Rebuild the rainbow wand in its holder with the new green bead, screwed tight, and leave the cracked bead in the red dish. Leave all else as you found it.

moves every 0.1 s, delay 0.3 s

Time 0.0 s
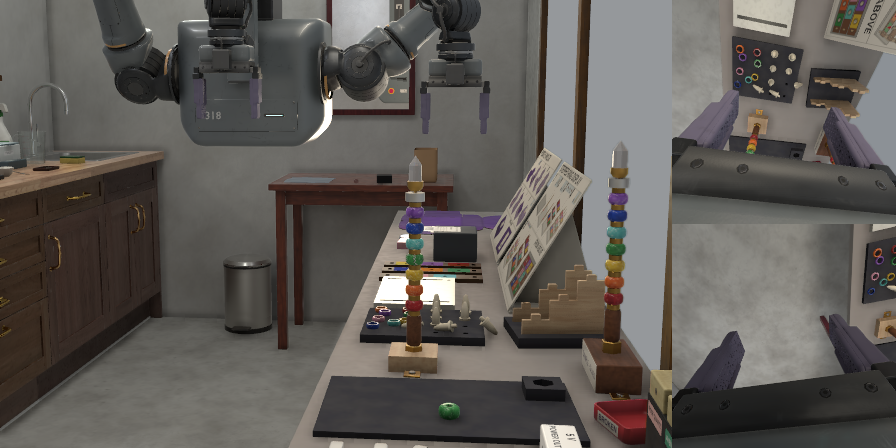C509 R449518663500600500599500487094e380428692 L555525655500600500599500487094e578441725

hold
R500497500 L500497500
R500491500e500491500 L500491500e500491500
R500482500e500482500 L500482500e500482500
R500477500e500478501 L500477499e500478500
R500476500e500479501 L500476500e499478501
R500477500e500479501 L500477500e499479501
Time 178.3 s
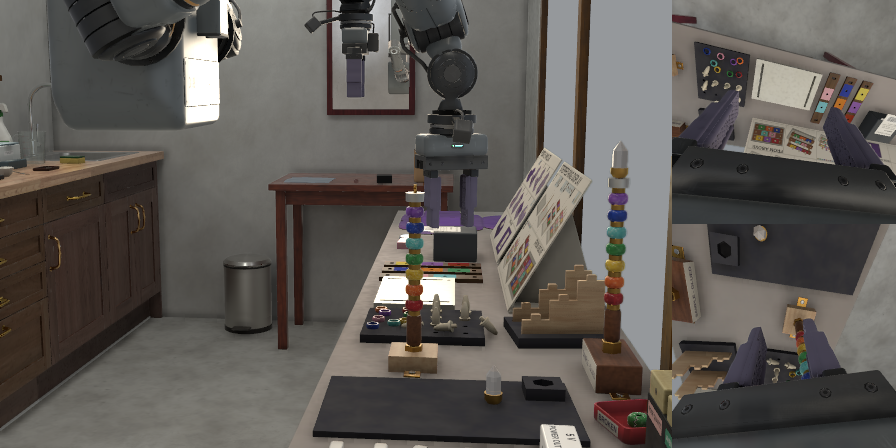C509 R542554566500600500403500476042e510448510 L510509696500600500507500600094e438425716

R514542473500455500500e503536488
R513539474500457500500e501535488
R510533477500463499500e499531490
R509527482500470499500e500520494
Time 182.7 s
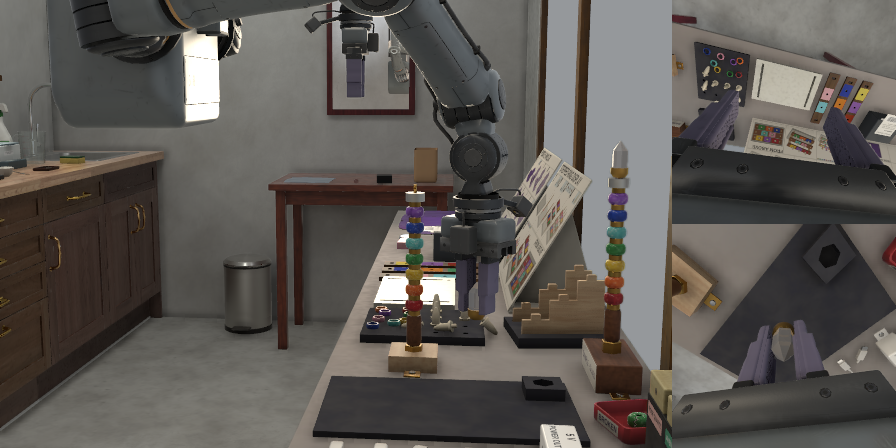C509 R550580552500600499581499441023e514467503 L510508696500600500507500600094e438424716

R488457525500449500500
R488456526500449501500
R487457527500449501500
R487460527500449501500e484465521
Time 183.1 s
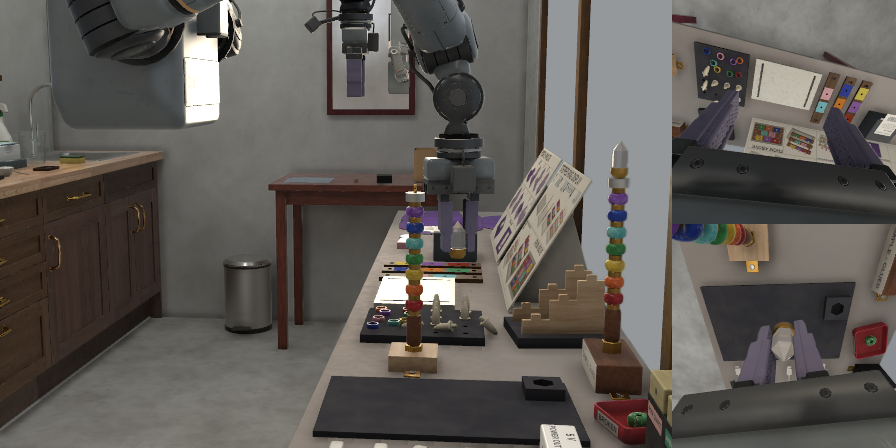C509 R544560563501600499599499516023e511451509 L510508696500600500507500600094e438425716

R486466528500451501500e484468524
R486474529500454500500e483471527
R487486527500463500500e488481525
R489497522500473501500e495492519
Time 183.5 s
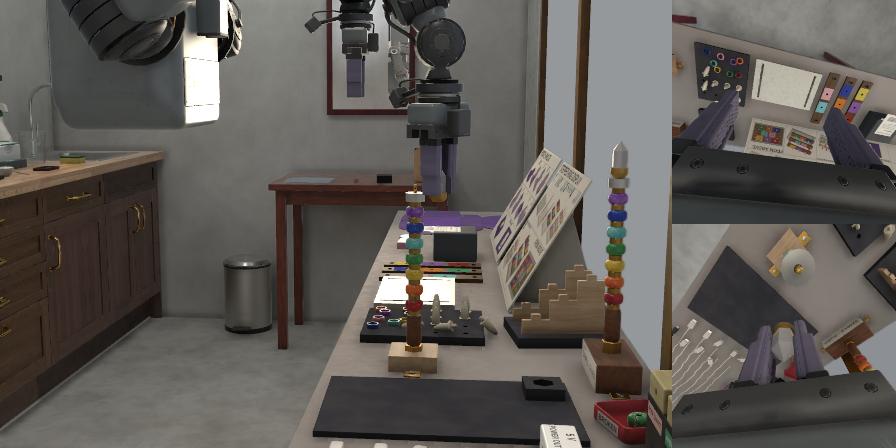C509 R538541575500600500558500582023e505435517 L510509696500600500507500600094e438425716

R494504514500484500500
R497508506500493500500
R499506502
hold
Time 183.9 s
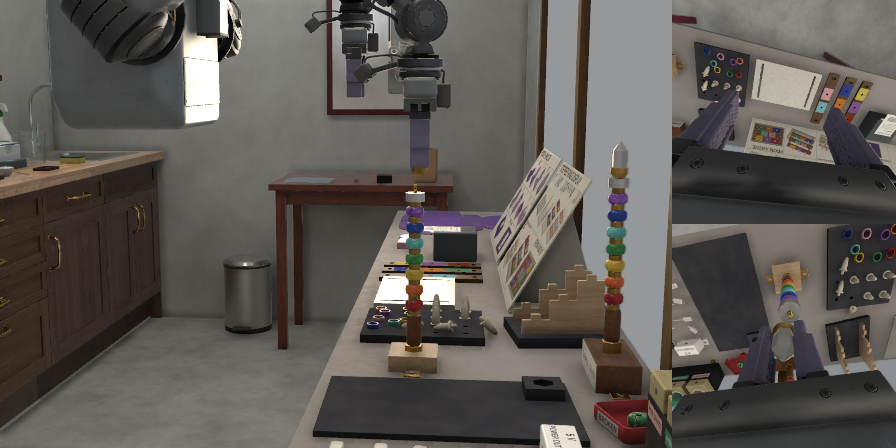C509 R532534586500600499503501600023e500426528 L510508696500600500507500600094e438425716

R500500500501500500500
hold
hold
R501503499
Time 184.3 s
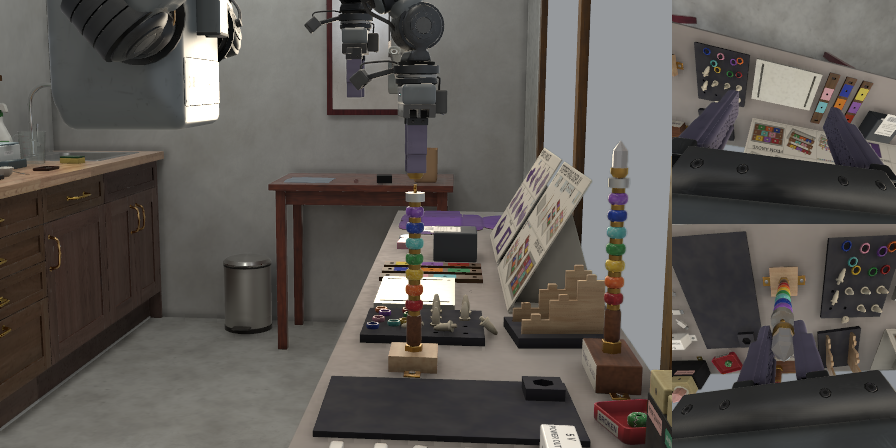C509 R532536588500600499497501600023e500427530 L510509696500600500507500600094e438425716

R501507499
R500508499
R500507499
R500505500
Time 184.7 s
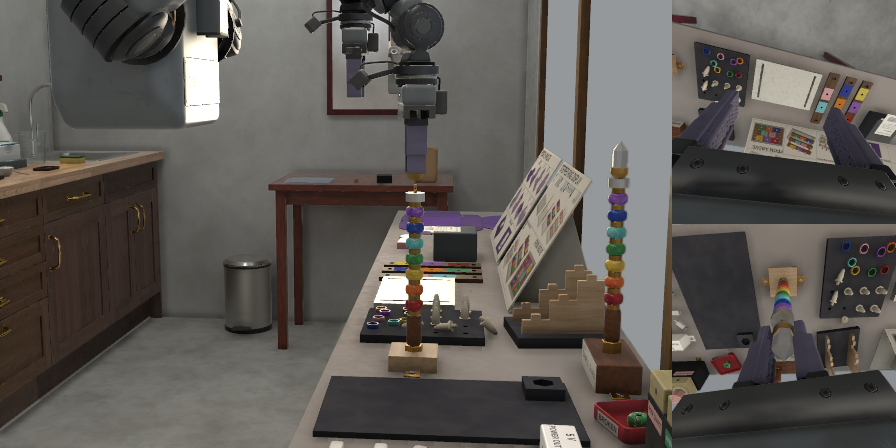C509 R532537588500600500497500600023e501428529 L510509696500600500507500600094e438425716

hold
hold
hold
R500501500500517499500
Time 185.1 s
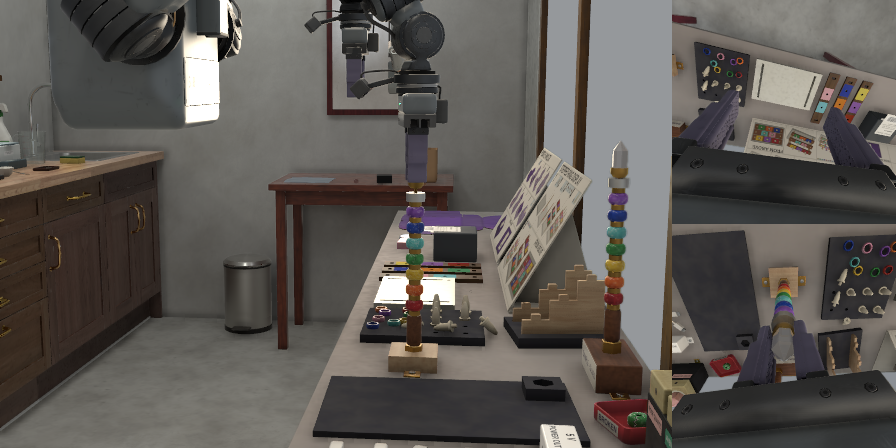C509 R532540587500600500497500600023e502429529 L510509696500600500507500600094e438425716

R500501500500535499500
R500501500500546500500
R500501500500552500500
R500501500500554500500
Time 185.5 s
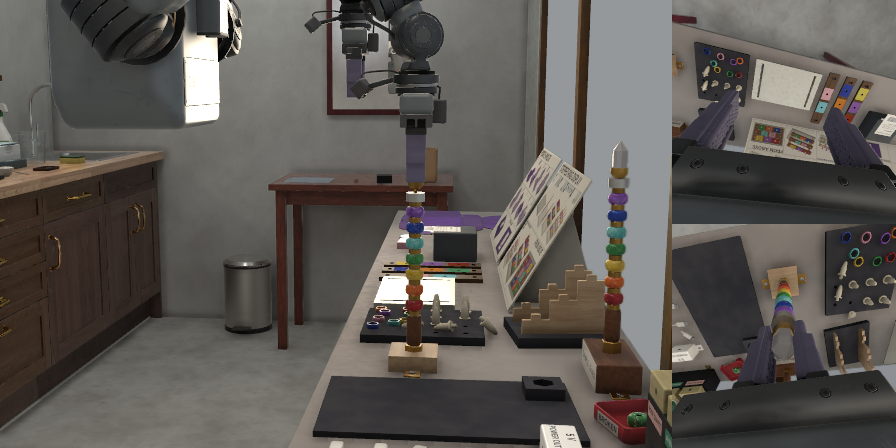C509 R532540587500600500508500600023e502430529 L510509696500600500507500600094e438425716

R500501500500555500500
R500501500500555500500
R500501500500554500500e506512494
R500501500500554499500
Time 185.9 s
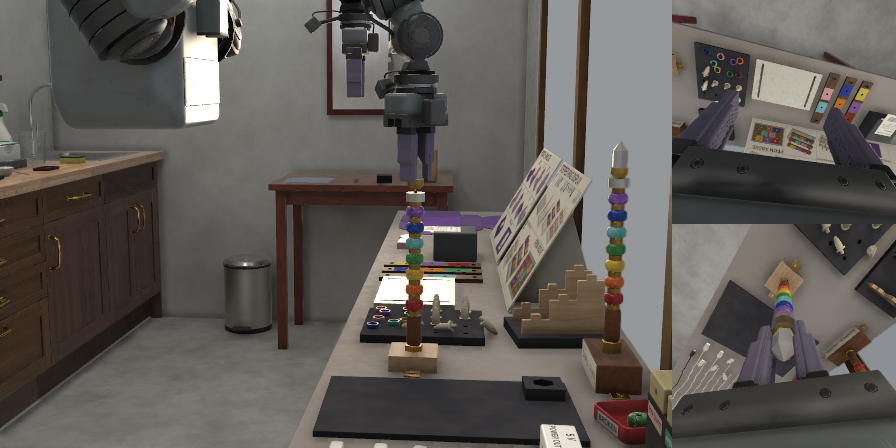C509 R532540587500600500580500559023e506435525 L510509696500600500507500600094e438425716

R500501500500555499500
R501501499500555500500
R501501499500554500500
R500501500500554499500e503508497
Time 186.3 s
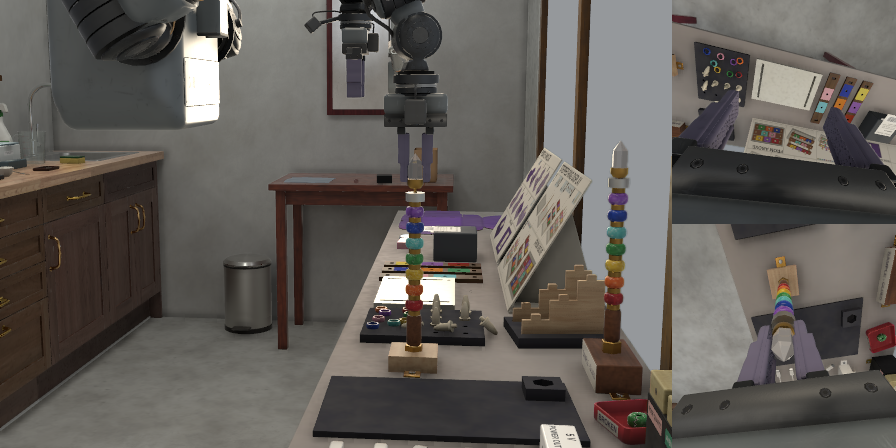C509 R531540587500600499598500480023e509441523 L510509696500600500507500600094e438425716

R500501500500555499500e500500501
R500501500500555499500
R501501500500555499500e500499501
R501501500500554499500e499498501
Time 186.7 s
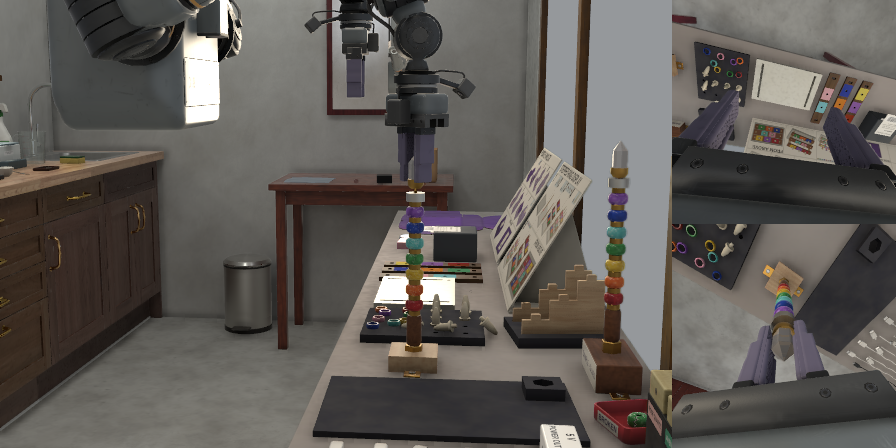C509 R531540587500600500551500414023e511447521 L510509696500600500507500600094e438425716

R500501500500554499500e499499500
R500501500500555499500e500500500
R500501500500554500500e501502499
R501501500500554500500e500500500
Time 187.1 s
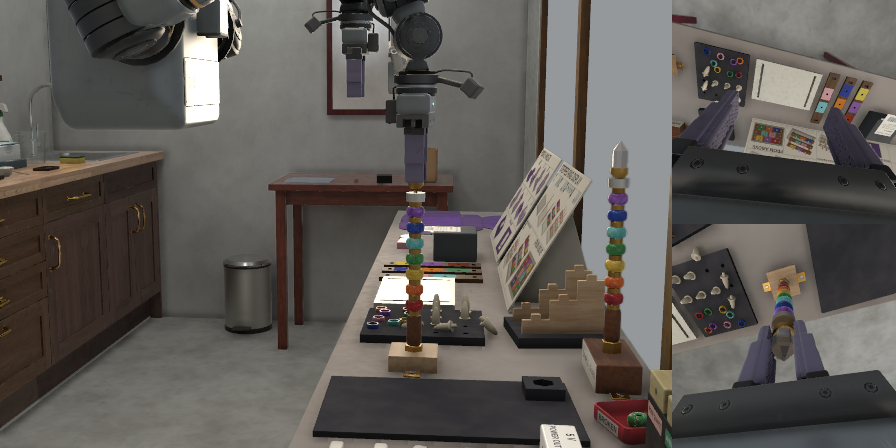C509 R532540587500600500470500405023e511446521 L510509696500600500507500600094e438425716

R500501499500554499500
R500501500500554499500e500500500
R501501500500555499500e499497501
R501501500500555499500e499497501
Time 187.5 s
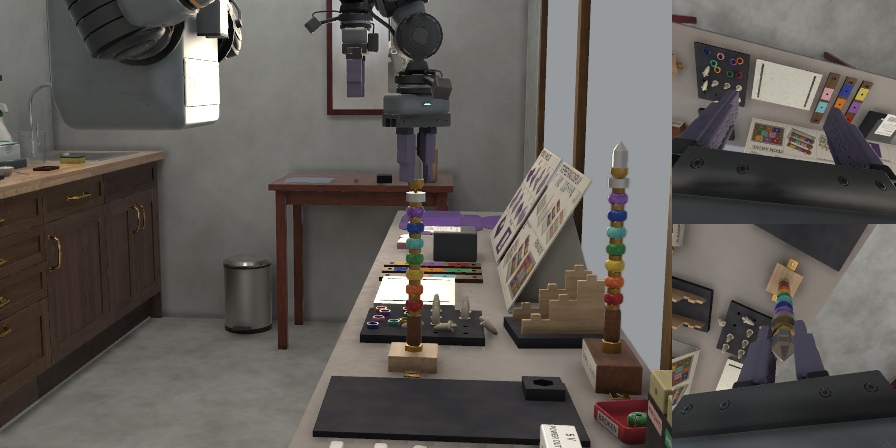C509 R532540587500600500409500459023e511446521 L510509696500600500507500600094e438425716

R500501500500554499500e500500500
R500501499500554499500e502505499
R500501499500553499500e500501499
R501501500500549499500
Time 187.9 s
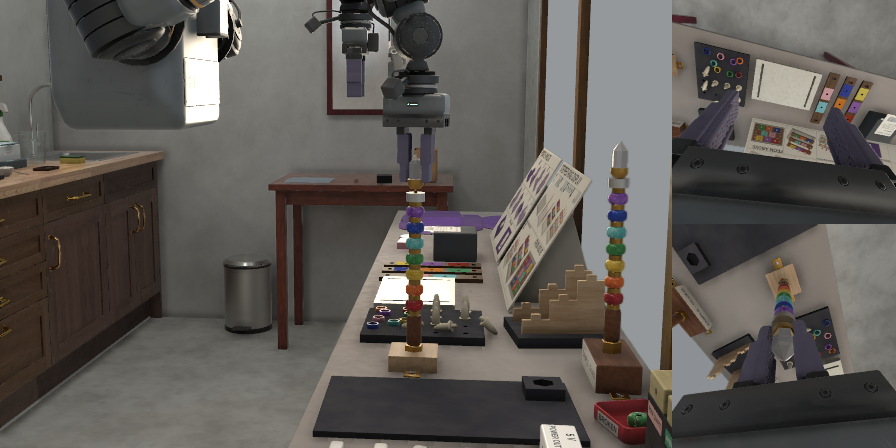C509 R532540587500600500408500540023e511446521 L510509696500600500507500600094e438425716

R501501500500540499510e502505499
R501501500500523499500
R500501499500508500500
hold
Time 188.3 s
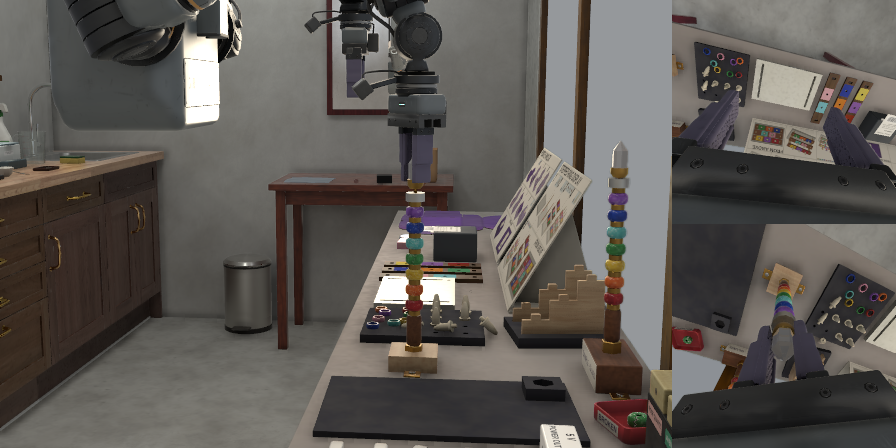C509 R532540587500600500462500592023e511448520 L510509696500600500507500600094e438425716

hold
hold
R500500501500487499500
R500500501500473499500
R500500500499461500500e496490504
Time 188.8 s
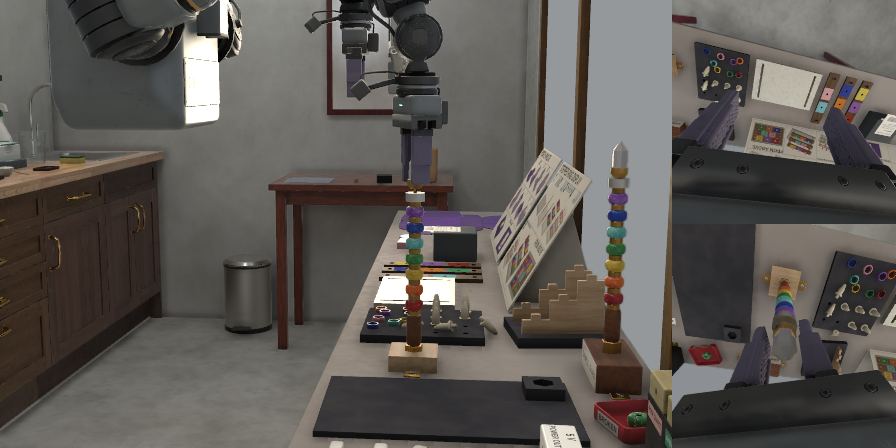C509 R532541587500600500475500597033e512449520 L510509696500600500507500600094e438425716

R500500500499452500500
R500500500500449500500e495487504
R500500500500448501500
R500500500500447500500
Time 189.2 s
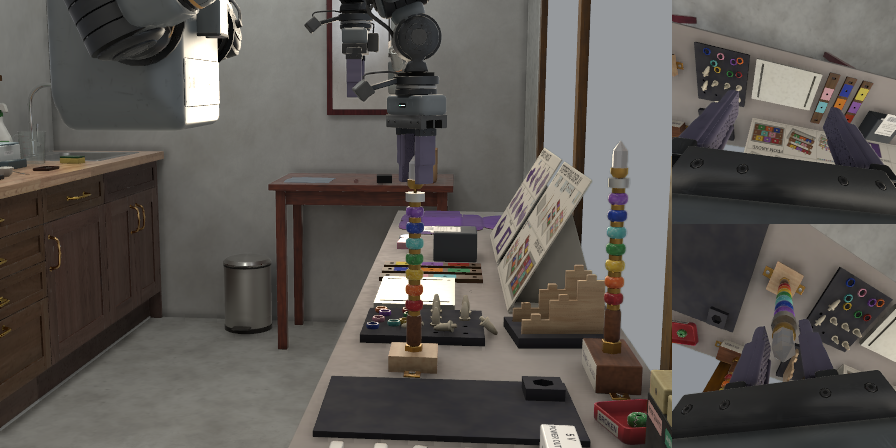C509 R532541587500600500441501581033e511446521 L510509696500600500507500600094e438425716

R500500500500448500500e493486506
R500500500499448500500
R500500500500448500500
R499500501500448500500e492487507
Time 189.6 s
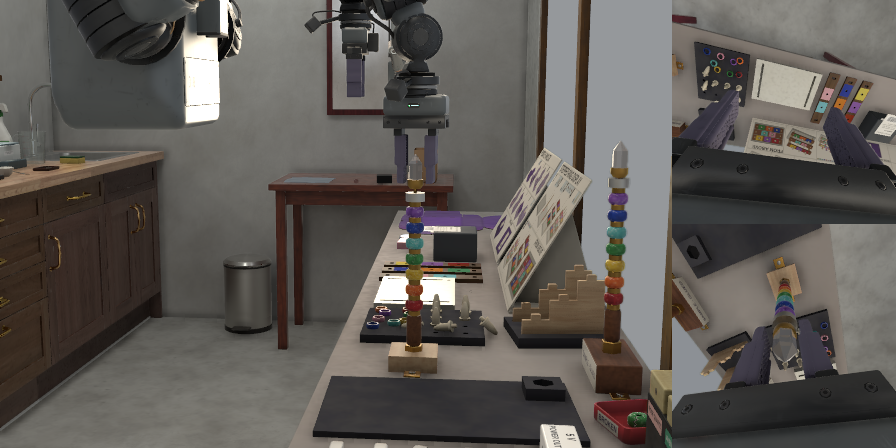C509 R532541587501600500401501514033e509441523 L510509696500600500507500600094e438425716

R500500500500447500500
R500499500500448500500
R500499500500448500500e491487510
R500500500499448500500
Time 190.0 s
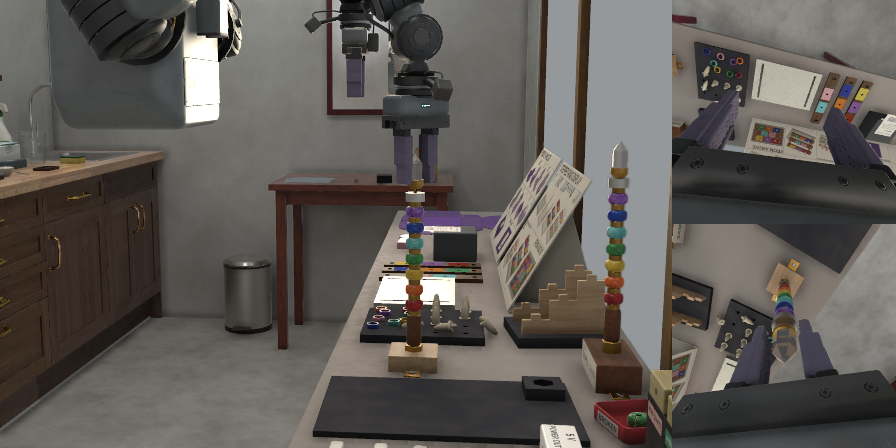C509 R531541587501600500421500438033e505435526 L510509696500600500507500600094e438425716

R500500500499448500500
R500500500500447500500
R500500500500447500500e490488511
R500500500500448501500
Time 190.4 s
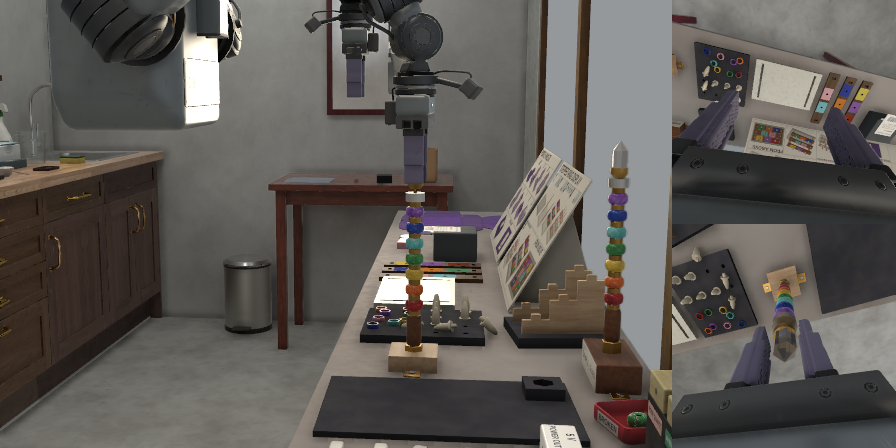C509 R531540587501600499490499401033e501429530 L510509696500600500507500600094e438425716

R500500500500448501500e495495506
R500500500500448500500e498498502
R500500500500448500500e499499500
R500500500500448500500e501500499
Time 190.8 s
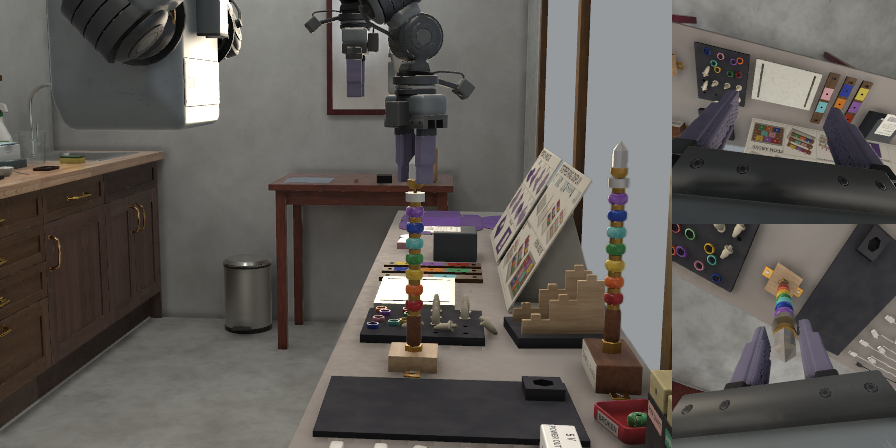C509 R531541587501600499558499418033e497425535 L510508696500600500507500600094e438425716

R500500500500448500500e500499501
R500500501500448500500e500500500
R500500500500447500500e500501500
R500500500499447500500e500500500
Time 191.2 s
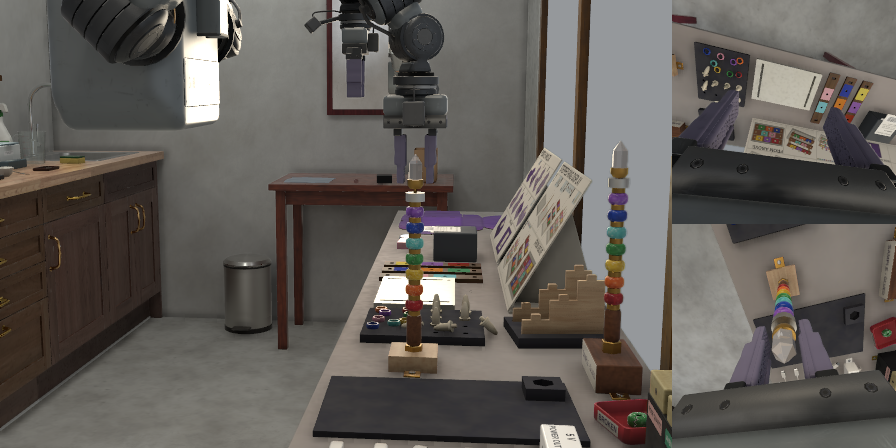C509 R531541587500600500600500495033e497424535 L510508696500600500507500600094e438425716

R500500500499449500500
R500500500500458500500
R500500500500470500467
hold
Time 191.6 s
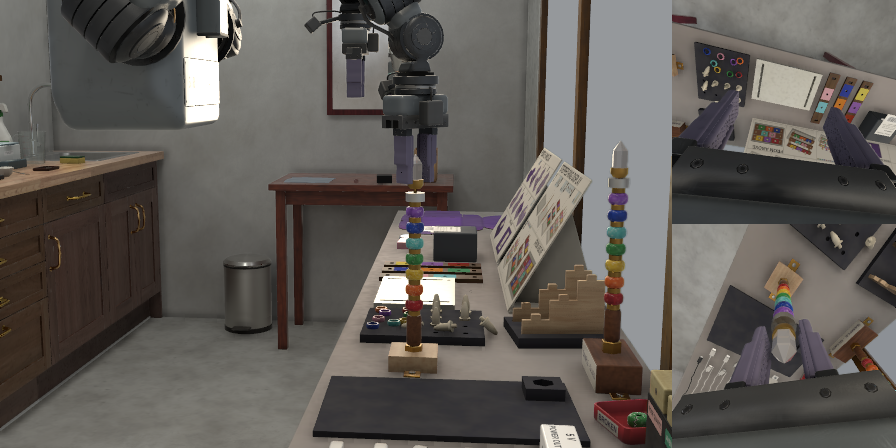C509 R531540587501600499573500569033e497424536 L510509696500600500507500600094e438425716

R500500500500503500500
R500500499500521500500
R500500500500535500500
R500500501500545500500
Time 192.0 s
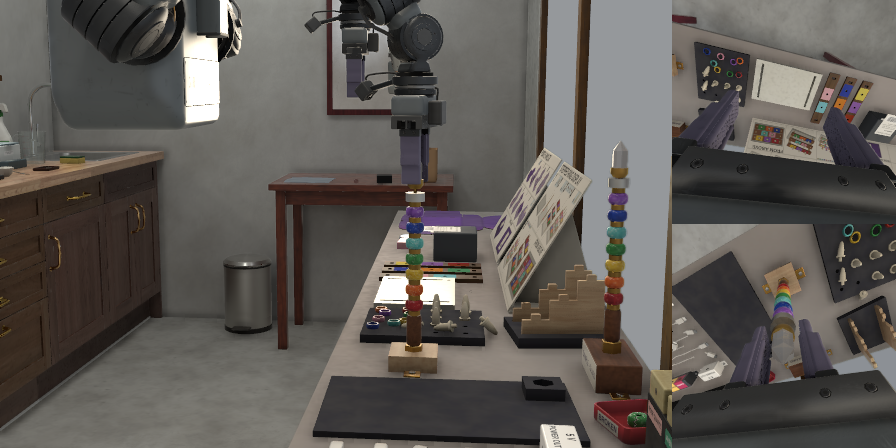C509 R531541588501600500534500594033e495422538 L510509696500600500507500600094e438425716

R500500500501552500500
R500500500501554500500e509510488
R500500500501554500500
R500500501501554500500
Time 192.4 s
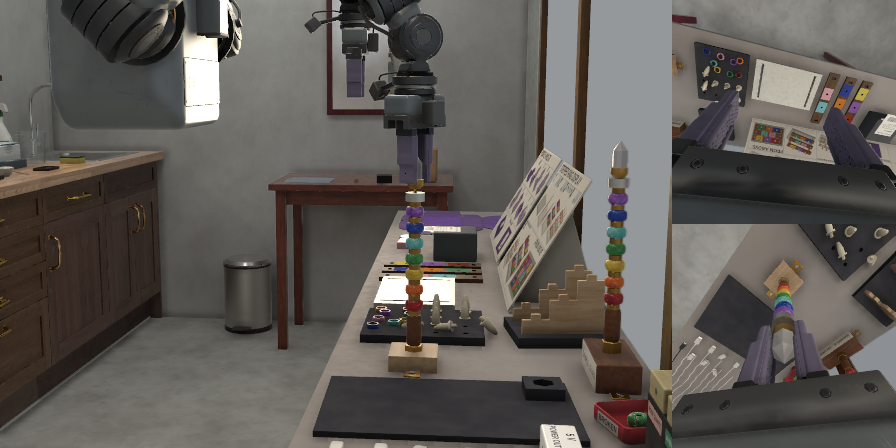C509 R531541588501600499574500567023e498425535 L510509696500600500507500600094e438425716

R500500500500554500500
R500500500500554500500
R500500500500554499500e507512492
R500500500500554499500
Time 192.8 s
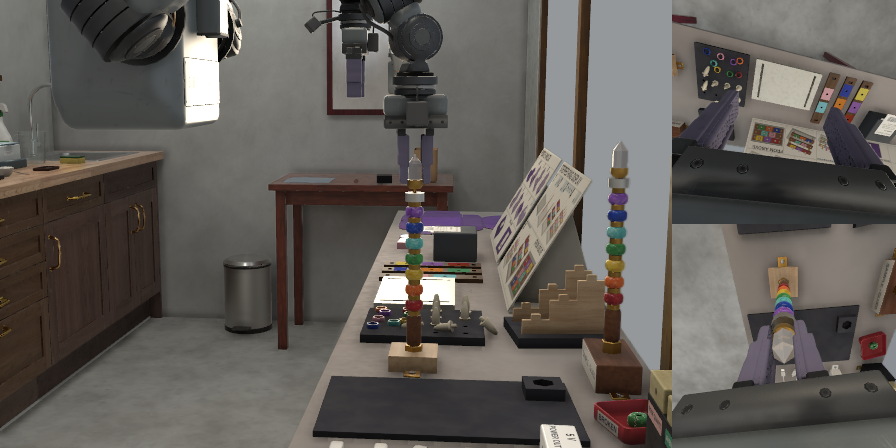C509 R531541587500600500599500490023e502430529 L510509696500600500507500600094e438425716

R501500500500554500500
R501500500501554500500e507512493
R500500500500554499500
R500500501500554499500
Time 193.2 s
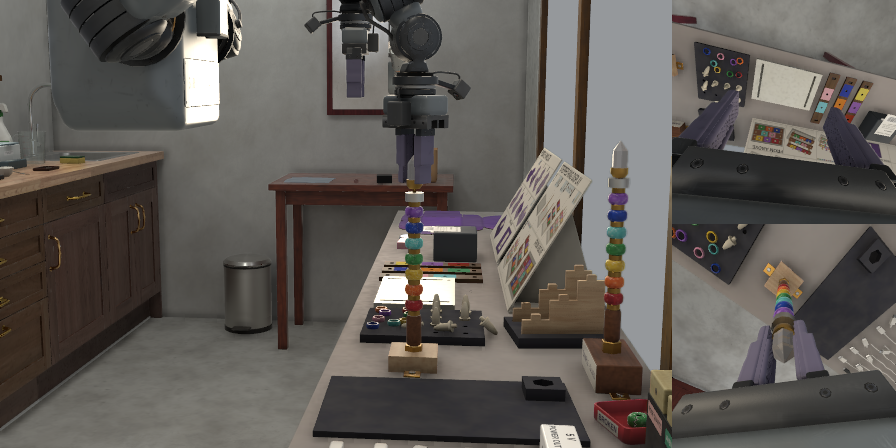C509 R531541587500600499559499420023e506436525 L510509696500600500507500600094e438425716

R500500500500554499500
R500500500500554500500e505511495
R501500500500554500500
R500500500500555499500e503508497
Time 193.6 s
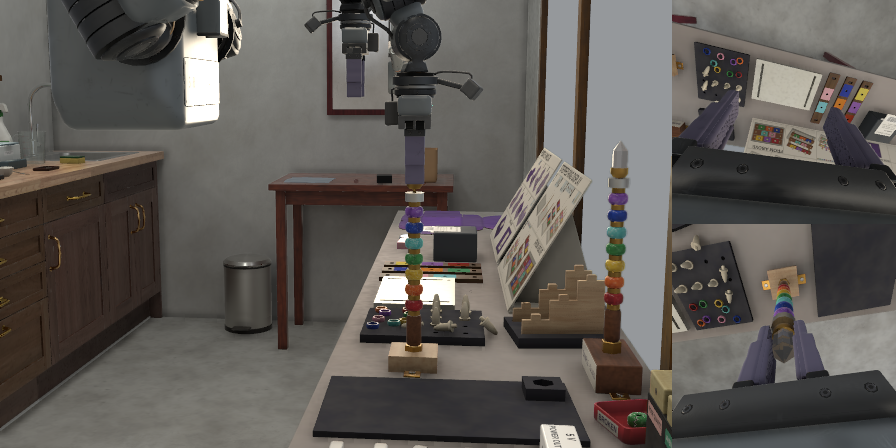C509 R531541588500600499480500402023e509442523 L510509696500600500507500600094e438425716

R500500500500555499500e500501499
R500500500501554500500e501503499
R500500501500554499500e500499500
R500500501500554499500e500499501
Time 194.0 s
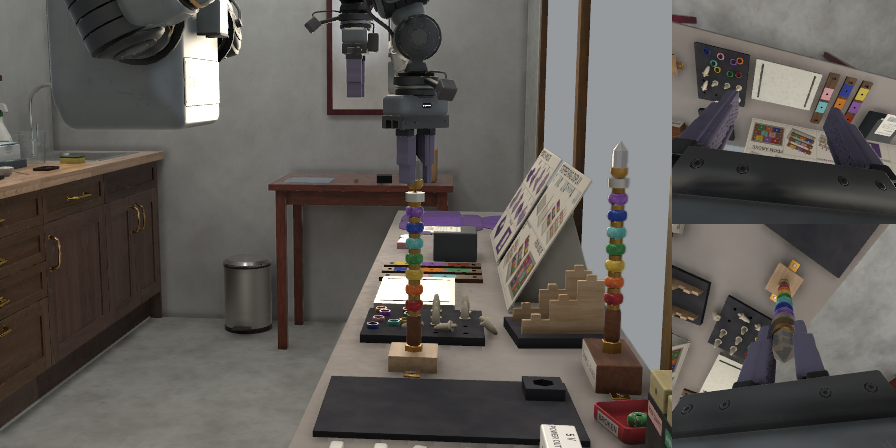C509 R531541587500600499414500450023e511447521 L510509696500600500507500600094e438425716

R501500500501554499500e499499500
R501500500501554499500e499499499
R500500500500553499500
R500500500500548499500
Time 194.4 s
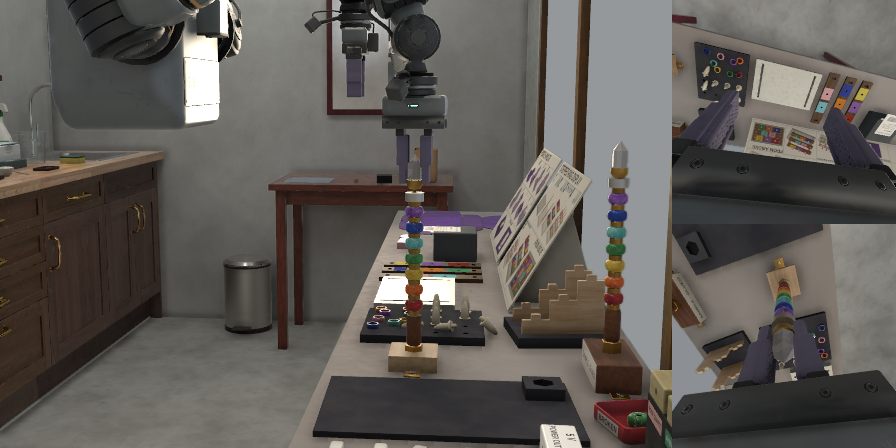C509 R531541588500600499405500530023e511447521 L510508696500600500507500600094e438425716

R501500500500540499510e503508497
R501500500500523500500
R501500500500508500500
hold
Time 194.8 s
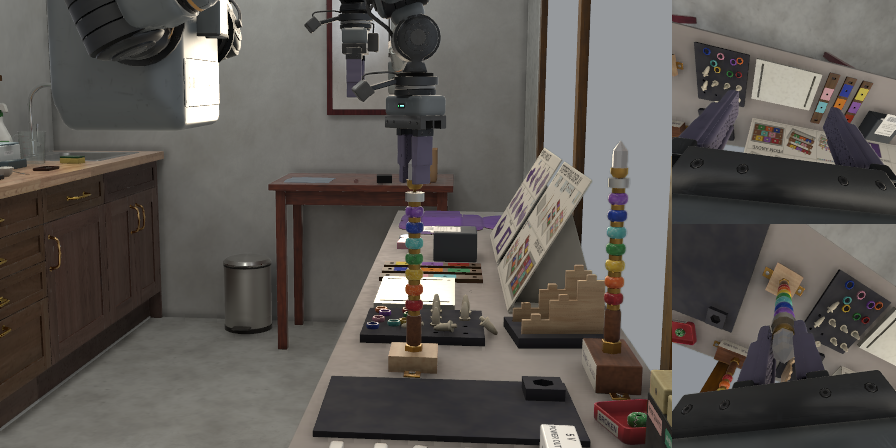C509 R531541588500600499455501589023e512449520 L510509696500600500507500600094e438425716

hold
hold
hold
hold
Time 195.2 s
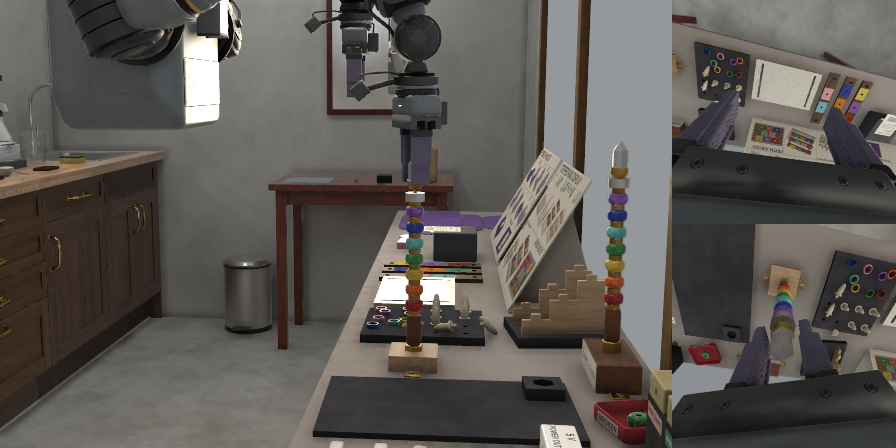C509 R532541588500600500475500597033e513450520 L510509696500600500507500600094e438425716

R500500500500487500500
R500500500500473500500
R500500500500462500500e496490502
R500500500500453500500
R499500499500448500500
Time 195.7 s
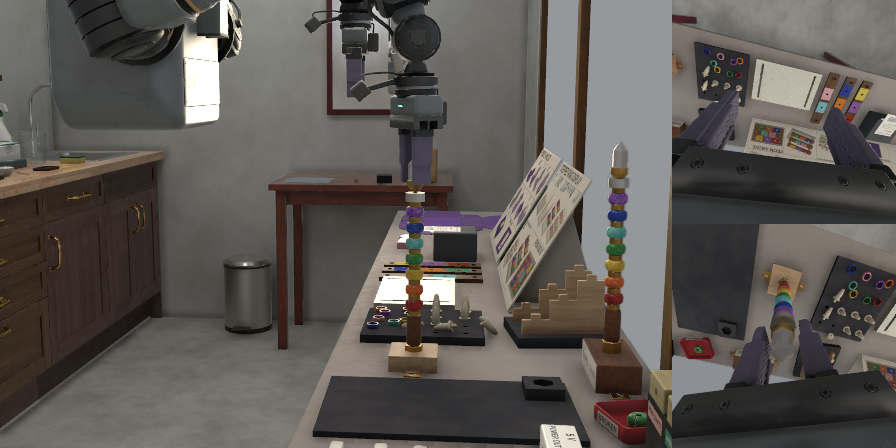C509 R531541588500600500461500592033e512450520 L510509696500600500507500600094e438425716

R499500499500448500500e495487505
R500500500500448500500
R500500500500447500500
R500500500499447500500e493486507
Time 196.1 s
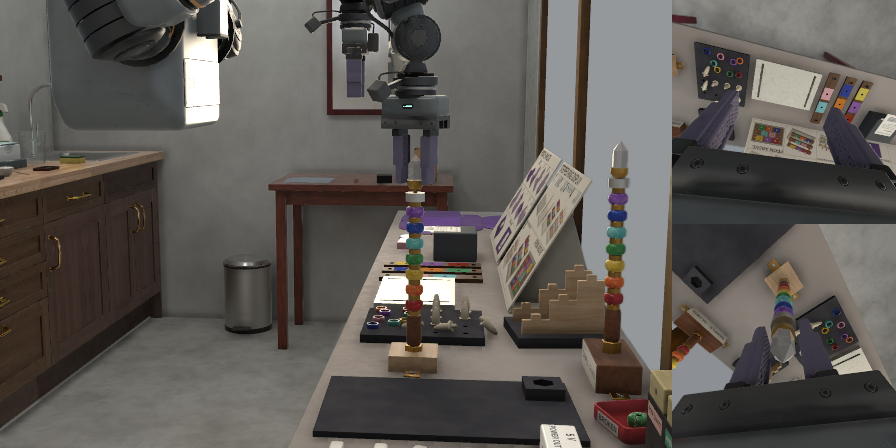C509 R531541587500600500410500543033e511446521 L510509696500600500507500600094e438425716

R500499500499448500500
R500500500500448500500e493486507
R500500500500448500500
R500500500500448500500
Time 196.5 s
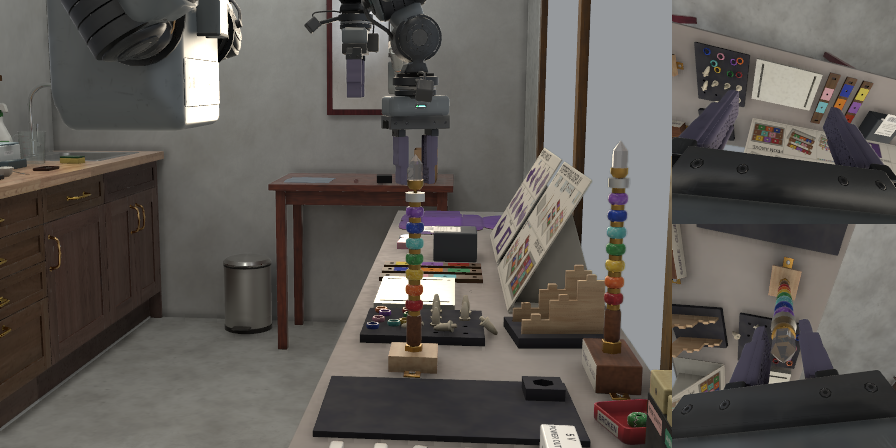C509 R531541587500600499407500464033e508440523 L510509696500600500507500600094e438425716

R500500500500448500500e492487508
R500500500500447500500
R500500500500447500500
R500500499500448500500e490488510
